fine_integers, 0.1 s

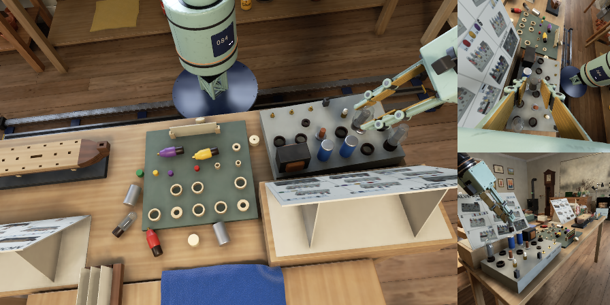R 846 -133 244, -43 -35 -83, -82 54 19, 41. Base. Camera 963 -644 880, -39 27 -88, 68 73 -8
84609,-13333,24445,12756,-22202,1332,4083,0,0,0

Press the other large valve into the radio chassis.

87678,-9947,22246,12290,-22620,3328,3114,2,2,1
